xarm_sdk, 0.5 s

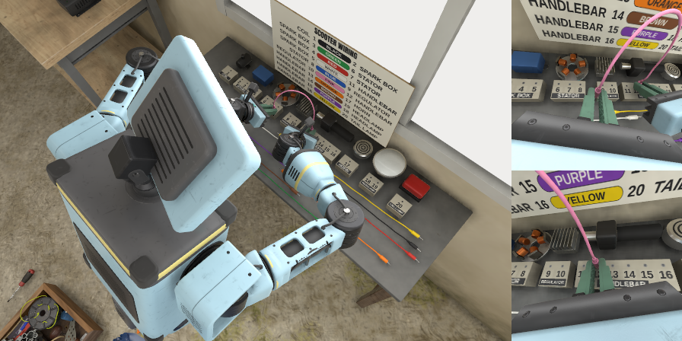R 608 -15 51, 75 15 -65, 20 -98 0, 10. L 557 121 110, 75 -14 -65, -19 -98 -2, 10. Base. Camera 85 -416 1189, 23 35 -91, 70 -71 -10
right.set_servo_cartesian([607.6, -15.2, 50.6, 179.6, -49.8, 11.7])
right.set_gripper_position(74)
left.set_servo_cartesian([557.2, 120.8, 110.3, -178.7, -49.4, -12.1])
left.set_gripper_position(74)
base.move(0.0, 0.0, 0.0)

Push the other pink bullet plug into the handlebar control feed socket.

right.set_servo_cartesian([607.5, -15.3, 50.4, 179.5, -49.9, 11.7])
right.set_gripper_position(190)
left.set_servo_cartesian([557.0, 121.0, 110.5, -178.7, -49.4, -12.1])
left.set_gripper_position(0)
base.move(0.0, 0.1, 0.0)
